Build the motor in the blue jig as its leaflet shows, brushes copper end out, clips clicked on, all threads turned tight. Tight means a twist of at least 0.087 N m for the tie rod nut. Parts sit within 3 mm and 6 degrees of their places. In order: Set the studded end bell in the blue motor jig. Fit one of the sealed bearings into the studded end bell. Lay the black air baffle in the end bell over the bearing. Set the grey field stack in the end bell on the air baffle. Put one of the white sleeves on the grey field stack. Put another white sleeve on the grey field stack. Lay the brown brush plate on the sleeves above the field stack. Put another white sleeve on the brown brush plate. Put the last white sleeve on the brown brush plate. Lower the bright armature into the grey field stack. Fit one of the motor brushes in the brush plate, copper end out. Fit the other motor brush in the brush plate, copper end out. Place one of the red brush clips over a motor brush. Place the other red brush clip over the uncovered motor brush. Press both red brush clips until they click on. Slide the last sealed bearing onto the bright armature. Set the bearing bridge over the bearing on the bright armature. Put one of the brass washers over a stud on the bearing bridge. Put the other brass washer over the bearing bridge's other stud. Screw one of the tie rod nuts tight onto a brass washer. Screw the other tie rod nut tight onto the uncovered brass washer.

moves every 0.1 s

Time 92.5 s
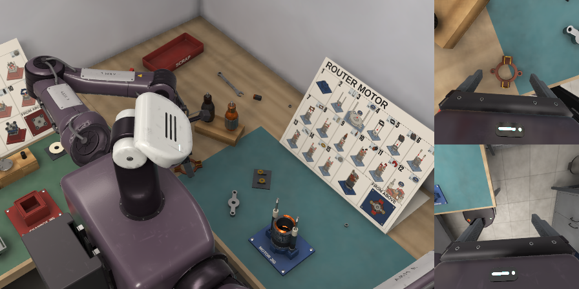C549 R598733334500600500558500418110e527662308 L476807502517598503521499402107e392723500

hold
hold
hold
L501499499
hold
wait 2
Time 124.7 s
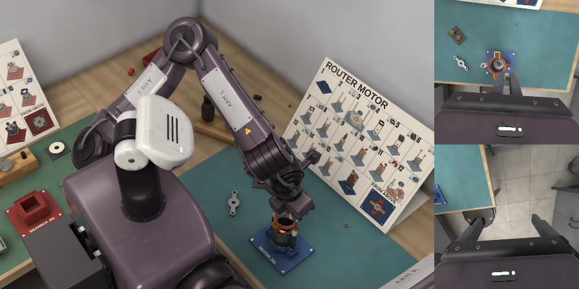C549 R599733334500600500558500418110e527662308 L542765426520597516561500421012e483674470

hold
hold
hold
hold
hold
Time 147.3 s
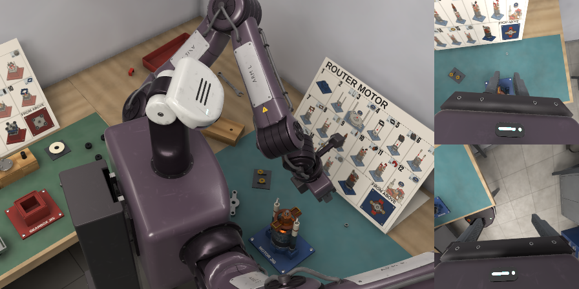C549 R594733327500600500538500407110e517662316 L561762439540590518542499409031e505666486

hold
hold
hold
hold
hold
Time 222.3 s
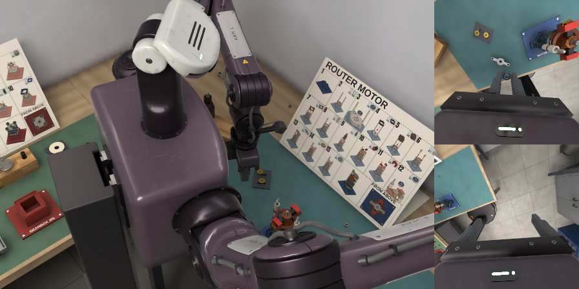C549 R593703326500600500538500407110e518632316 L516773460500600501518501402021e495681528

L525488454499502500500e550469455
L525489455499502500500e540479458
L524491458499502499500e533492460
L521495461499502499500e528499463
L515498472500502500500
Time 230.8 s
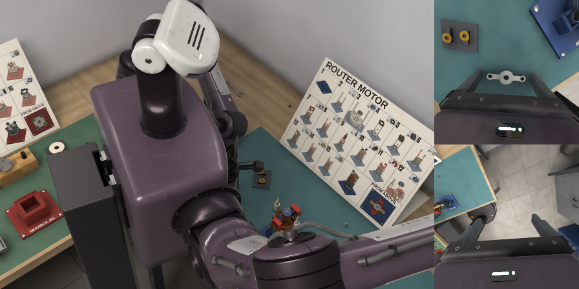C549 R593703326500600500538500407110e518632316 L510813467517598498488500401106e478707534

L499500501500500500460
hold
L499499500500500500460
L499499500500500500460
L499500500500500500490
L499500500500500500490
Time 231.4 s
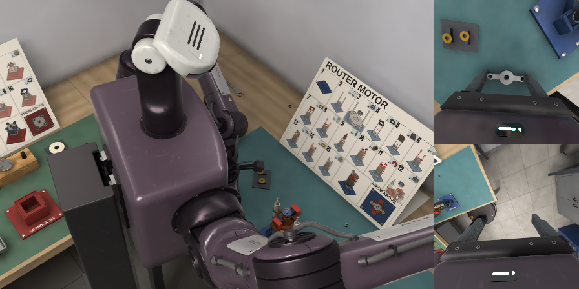C549 R593703326500600500538500407110e518632316 L510813468517599498488500401084e479707534

L499500500500500500490
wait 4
L499495500
L499489500
L501479497500497500500
L505470492500494500500
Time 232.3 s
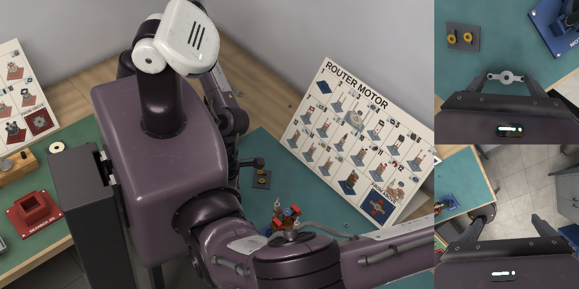C549 R593703326500600500538500407110e518632316 L510808467517599498490500400084e479705534

L509463485500491500500
L513458480500488500500e542486485
L515455478500486500500e548481479
L516454477500485500500e552465472
L516455476500485500500e551449466
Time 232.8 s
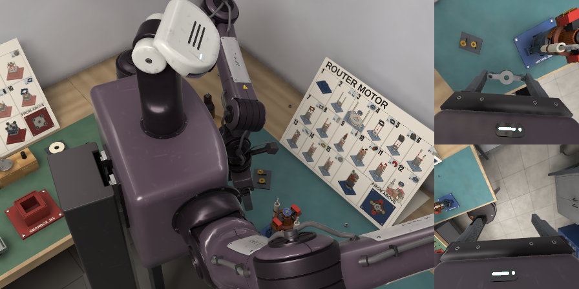C549 R593703326500600500538500407110e518633316 L518785456518598501513499401084e500695525

L516456476501484501500e542440462
L518459473500482501500e532441456
L520466470500480500500e523443455
L521476468500479500500e519455452
L521485468499479500500e515469454
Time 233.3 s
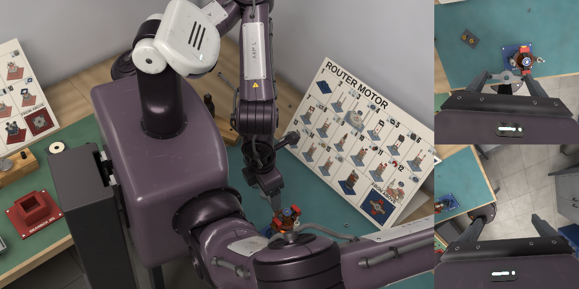C549 R593703326500600500538500407110e518632316 L529766441515598508546501411084e517664500

L517492476499484500500e509480465
L511497486499490500500e505491479
L504499494499495499500
hold
hold
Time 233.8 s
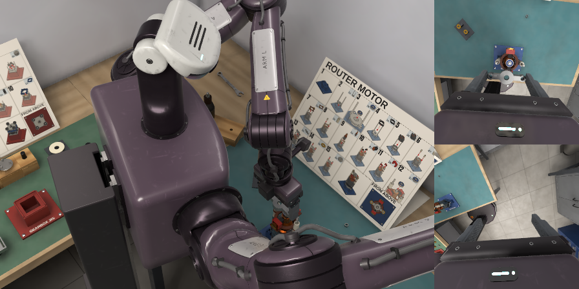C549 R593703326500600500538500407110e518632316 L534764433514599510561499421084e520659490

L498500500500500500500
L499500500
L502502501
L506504504
L510507506
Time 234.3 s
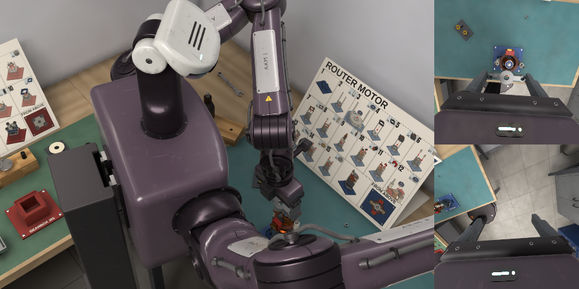C549 R593703326500600500538500407110e518632316 L536765433514599510561500421084e520660490

L512509507500500500500
L508507505
L503504502
hold
L499500500
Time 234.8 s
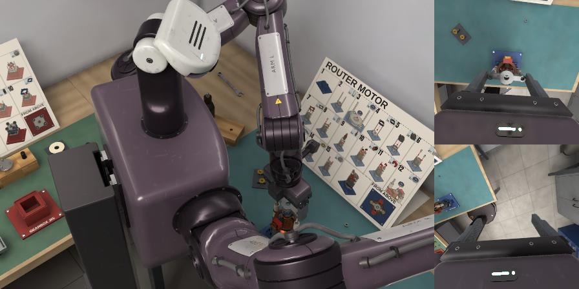C549 R593703326500600500538500407110e517632316 L540768435513599510561500421084e521662490

hold
hold
hold
L498502501
L498504501
L499504500
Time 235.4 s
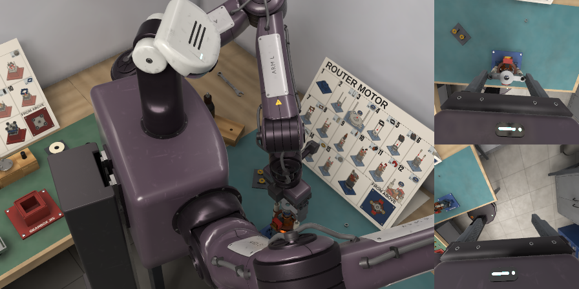C549 R593703326500600500538500407110e518632316 L540769435514599510561500421084e521662490

L499505501
L498506501
L498505501
L499504501
L499504501
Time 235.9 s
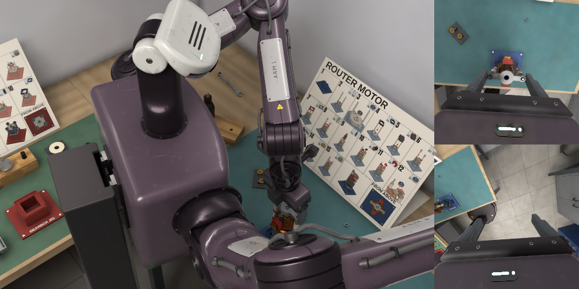C549 R593703326500600500538500407110e518632316 L540772435514599510561500421084e522664490

L498505501
L498505501
L499505502501500500500
L499504502
L498502501
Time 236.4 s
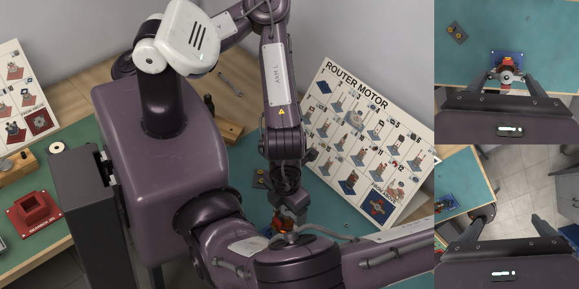C549 R593703326500600500538500407110e517632316 L540775435513599511561500421084e523666489

L498499501
hold
hold
hold
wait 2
L498500501500500500511
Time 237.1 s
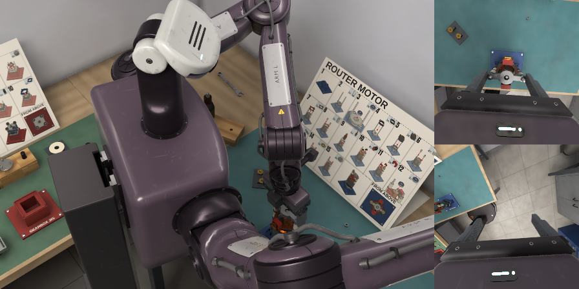C549 R593703326500600500538500407110e517632316 L540775435513598511561500421084e523666489

hold
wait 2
L499499501
hold
L499499500
hold
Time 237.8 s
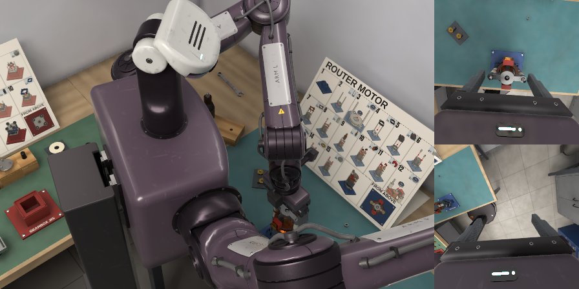C549 R593703326500600500538500407110e518632316 L540775435513599511561501421095e523666489

hold
L498495501
L499490501
L500484505500502500500
L501481511500504500500
L504486523500509499500
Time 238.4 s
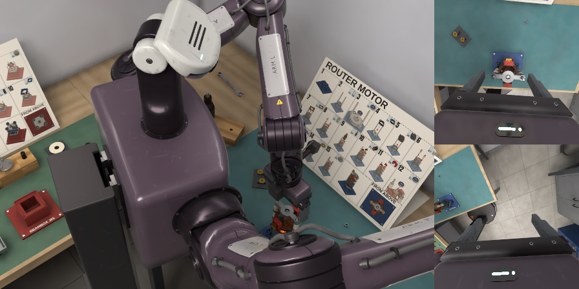C549 R593703326500600500538500407110e517632316 L541769437514599511559501419095e520662492

L506495536500514499500
L506507545500518500500
L505518549500520499460e475504537
L500527549500520499460e476511534
L496531546500520499460e473527540
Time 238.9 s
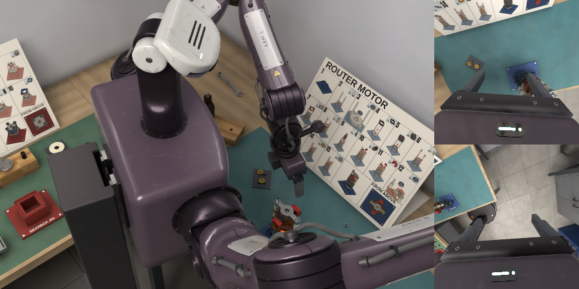C549 R593703326500600500538500407110e518632316 L544775461517598505529500404095e507663512

L490533543500520499500e465545547
L485535542501519499500e456553546
L480536541501518499460e449551538
L476535539500518499460e445541529
L475532536500518499469e444534520
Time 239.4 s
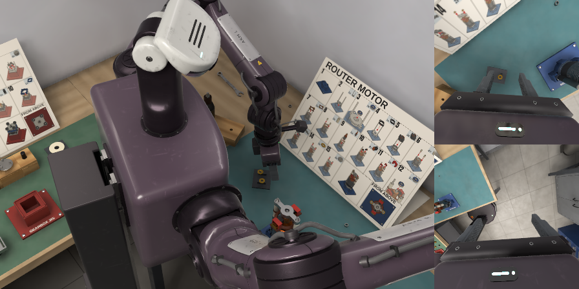C549 R593703326500600500538500407110e518632315 L536795484519598499494500400055e482688534

L476529532500516498500e451523512
L481521524500512499500e467512506
L488513515500508499500e479507503
L494506506e491505500
L498501501500501500500e499501500
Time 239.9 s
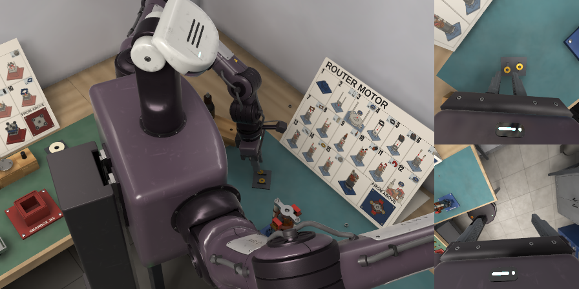C549 R593703326500600500538500407110e518632316 L528805495520598495475500403024e465695538

Le502500500
hold
hold
hold
hold
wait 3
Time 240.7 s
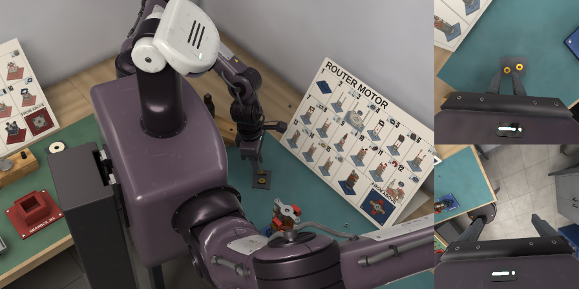C549 R593703326500600500538500407110e518632316 L528805495520598495475500403024e465695538

L500504499500504500500
L500509499500507500500
L500511499500507500500
L500509499500505499500
hold
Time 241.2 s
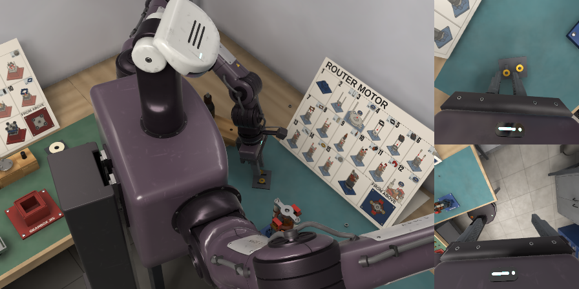C549 R593703326500600500538500407110e518632316 L528809494520598493466500406024e467697538

hold
L499499500
hold
L499500500
L499502500
L499504501
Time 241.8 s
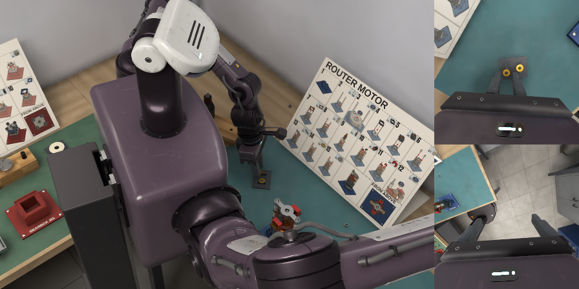C549 R593703326500600500538500407110e518632316 L528810494520598493465500406024e467697538

L499505501
L499505500
L499503500
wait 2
L499499500500500500476
hold
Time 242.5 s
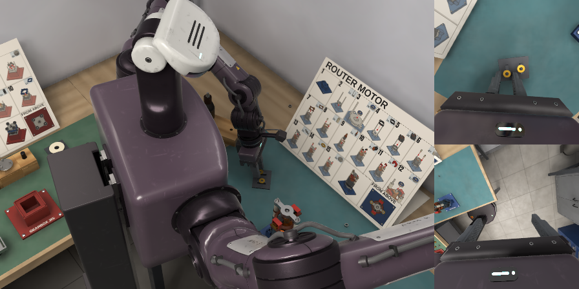C549 R593703326500600500538500407110e518632316 L528812495520598493465500406024e468698538

hold
L499500500
hold
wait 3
L499496500
L499490499
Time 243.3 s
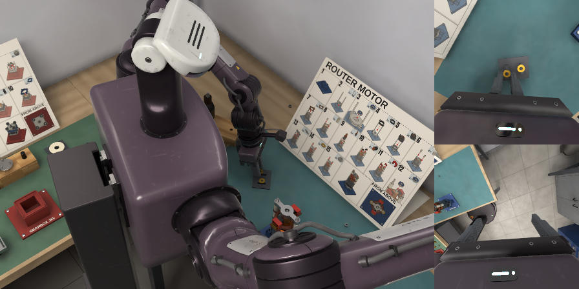C549 R593703326500600500538500407110e518632316 L528811495520598493465500406016e468697538

L500482494500502500500
L500476487500505500500
L501472477500508500500
L503470468501510500500
L503469462501512501500
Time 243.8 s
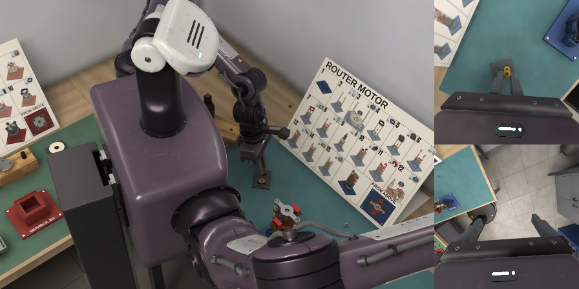C549 R593703326500600500538500407110e518632316 L529798485519598491455501411016e470694538

L504469459500513501500
L504469459499513500500e532486492
L502469459500513500500
L502468459500514500500
L503469460500513500500
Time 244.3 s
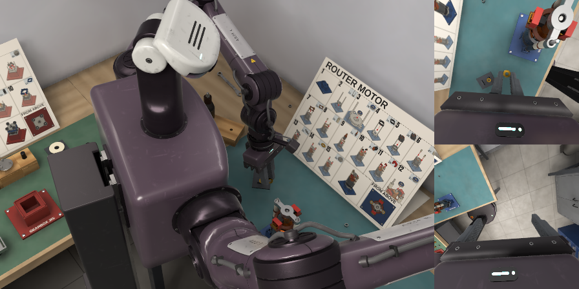C549 R593703326500600500538500407110e518632316 L531781462516598487434501425016e487686532

L503471463500512500500
L502474466500511500500
L501481476499508500500
L501489485499505500500
L500494494
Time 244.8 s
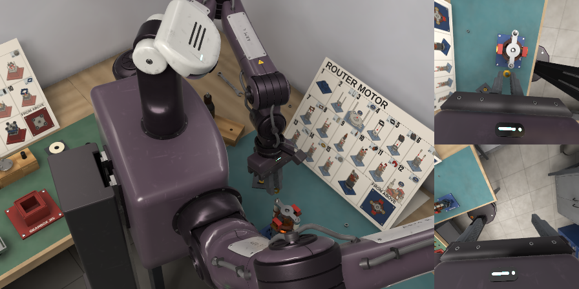C549 R593703326500600500538500407110e518632316 L533769446513598484422500438016e500680524

hold
hold
hold
L500501496
L500502491
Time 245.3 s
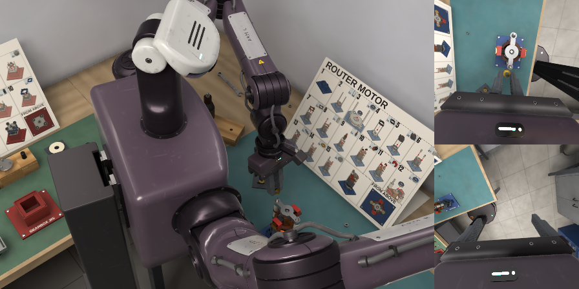C549 R593703326500600500538500407110e518632316 L533769446513598484422500438016e501680523

L500502491
L500502494
hold
hold
L498500501
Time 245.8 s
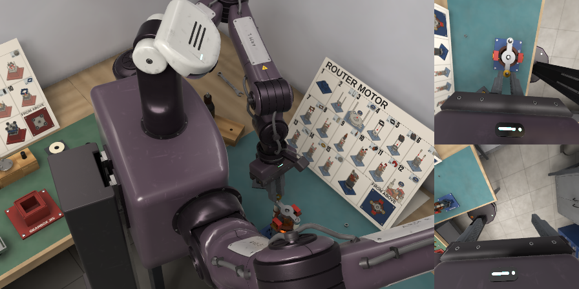C549 R593703326500600500538500407110e518632316 L534770443513598484422500438016e504681521

hold
hold
hold
L499501500
L498503501
